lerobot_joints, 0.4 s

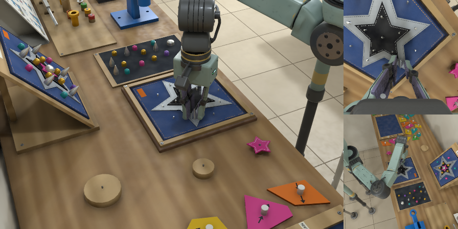R joints 69 101 -73 124 -72 98 19, 602 -34 35, 0 0 -100, -62 78 0, 18. Torso joints 573. Base. Camera 979 637 681, -32 -69 -65, -90 44 -2
{"j1.pos": 69.0, "j2.pos": 100.6, "j3.pos": -73.2, "j4.pos": 123.7, "j5.pos": -71.5, "j6.pos": 97.7, "j7.pos": 19.3, "grip.pos": 15, "t1.pos": 573.3, "forward.pos": 0.0, "left.pos": 0.0, "turn_left.pos": 0.0}

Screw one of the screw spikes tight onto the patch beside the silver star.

{"j1.pos": 68.7, "j2.pos": 99.6, "j3.pos": -72.7, "j4.pos": 123.8, "j5.pos": -72.2, "j6.pos": 98.9, "j7.pos": -36.5, "grip.pos": 15, "t1.pos": 572.7, "forward.pos": -0.1, "left.pos": -0.1, "turn_left.pos": 0.0}
